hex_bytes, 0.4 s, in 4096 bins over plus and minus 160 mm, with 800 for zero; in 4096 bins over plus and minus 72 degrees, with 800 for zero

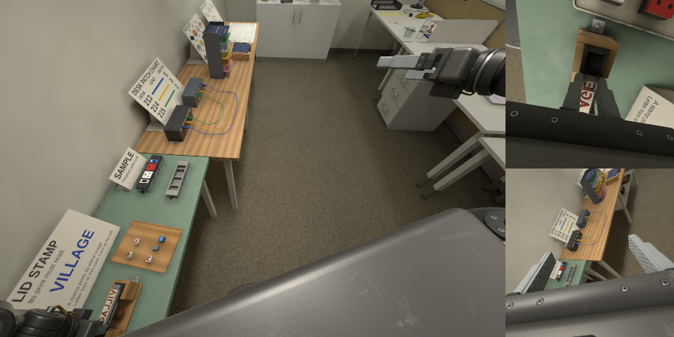R 314 204 419, -46 36 81, 87 37 33, 110. L -455 737 -33, 0 100 -1, -100 0 8, 21. Camera 844, 0 80 60, 100 0 0

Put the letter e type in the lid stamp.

8008008008008008000007FF7FE80C800800800B06
